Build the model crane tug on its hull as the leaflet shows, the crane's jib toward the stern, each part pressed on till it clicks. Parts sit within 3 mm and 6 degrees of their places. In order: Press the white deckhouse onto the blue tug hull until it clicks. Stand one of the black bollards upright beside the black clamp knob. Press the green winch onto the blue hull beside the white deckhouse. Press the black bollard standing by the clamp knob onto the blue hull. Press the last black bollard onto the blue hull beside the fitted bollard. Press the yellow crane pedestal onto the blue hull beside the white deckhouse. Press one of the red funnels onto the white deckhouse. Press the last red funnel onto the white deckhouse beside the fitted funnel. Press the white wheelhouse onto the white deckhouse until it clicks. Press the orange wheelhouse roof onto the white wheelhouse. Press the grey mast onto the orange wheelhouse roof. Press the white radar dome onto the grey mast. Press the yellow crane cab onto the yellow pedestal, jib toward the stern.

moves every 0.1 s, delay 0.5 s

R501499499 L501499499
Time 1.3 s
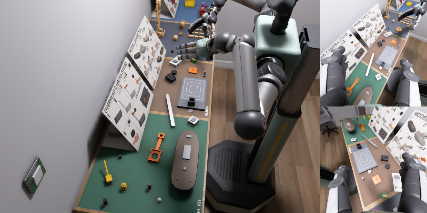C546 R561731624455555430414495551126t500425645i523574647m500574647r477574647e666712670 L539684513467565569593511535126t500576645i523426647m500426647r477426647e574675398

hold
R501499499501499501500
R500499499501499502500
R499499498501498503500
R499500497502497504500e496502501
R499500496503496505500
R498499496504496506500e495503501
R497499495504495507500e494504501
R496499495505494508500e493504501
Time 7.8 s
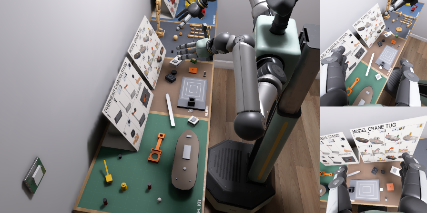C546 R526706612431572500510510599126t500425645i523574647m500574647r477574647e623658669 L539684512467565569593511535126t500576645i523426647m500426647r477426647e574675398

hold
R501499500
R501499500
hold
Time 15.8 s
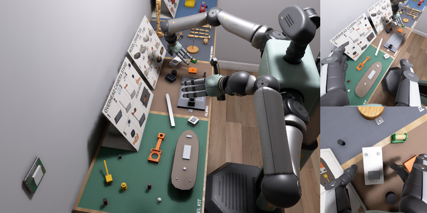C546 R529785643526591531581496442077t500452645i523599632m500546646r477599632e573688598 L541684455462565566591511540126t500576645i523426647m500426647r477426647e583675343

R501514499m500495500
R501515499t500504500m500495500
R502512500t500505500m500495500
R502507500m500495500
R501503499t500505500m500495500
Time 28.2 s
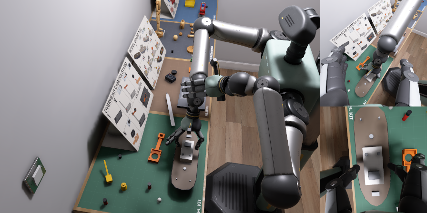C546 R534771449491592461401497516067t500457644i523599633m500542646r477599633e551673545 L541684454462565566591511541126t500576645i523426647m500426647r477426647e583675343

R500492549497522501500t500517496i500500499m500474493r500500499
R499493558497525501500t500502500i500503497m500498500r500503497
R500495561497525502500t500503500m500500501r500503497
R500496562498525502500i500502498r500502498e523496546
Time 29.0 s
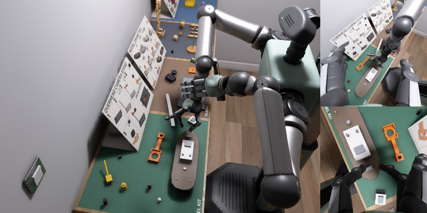C546 R533765480471589464417496556035t500472644i523599633m500524646r477598633e559670574 L541684455462564567591511540126t500576645i523426647m500426647r477426647e583675343

R499498562499524503500
R499498562499525503500
R499499562500525503500
R499500562500525503500e527503520
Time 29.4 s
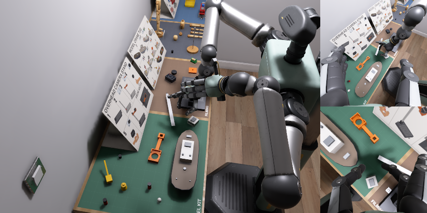C546 R531763507456586475444496583038t500471645i523600631m500527647r477600631e571668592 L541684454462564567591511540126t500576645i523426647m500426647r477426647e583675343

R499500562500525503500e527502518
R498500562501524503500
R498500561501524503500e524513516
R498501562502525503500e521516514
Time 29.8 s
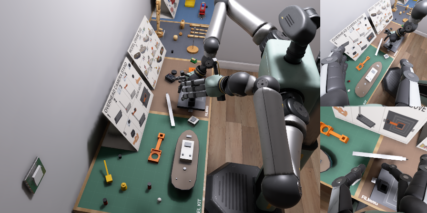C546 R530763534446584492479496598038t500471645i523602629m500527647r477602629e585670606 L541684455462565566591511540126t500576645i523426647m500426647r477426647e583675343

R498501562502524503500e516510509
R498501560502524503500
R498502560502524503500
R498503562503525503500
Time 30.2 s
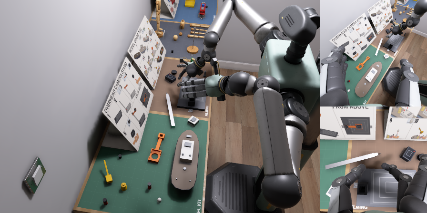C546 R528763562443581512516496599038t500471645i523602629m500527647r477602629e598674615 L541684455462565566591511540126t500576645i523426647m500426647r477426647e583675343

R497503561503524502500
R497503561503524502500e494500498
R497504561503525502500e490499496
R497505562503525502500e487501495
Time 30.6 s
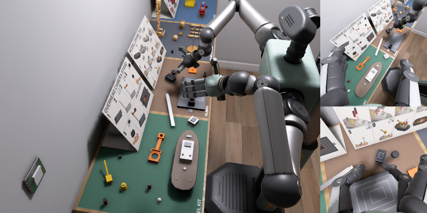C546 R527764589448578535550495586038t500471645i523602629m500527647r477602629e605678619 L541684455462565566591511540126t500576645i523426647m500426647r477426647e583675343

R497507561504524502500e482503493
R497508561504524501500
R496510559503523501500
R496512557503523501500
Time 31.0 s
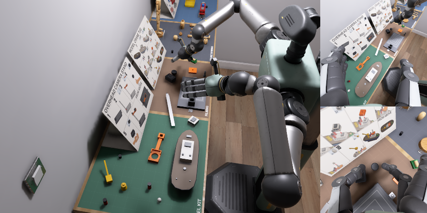C546 R525766620465575556581494558038t500471645i523602629m500527647r477602629e604678619 L541684455462565566591511540126t500576645i523426647m500426647r477426647e583675343

R497514551504521501500
R497516546504519500500
R498517537503515500500
R498518528502511501500
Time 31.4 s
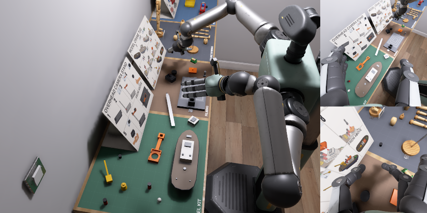C546 R523769644484572568595494529038t500471645i523602629m500527647r477602629e596681615 L541684455462565566591511541126t500576645i523426647m500426647r477426647e583675343

R499520521501506500500
R500521516
R501518508e497519495
R501514503
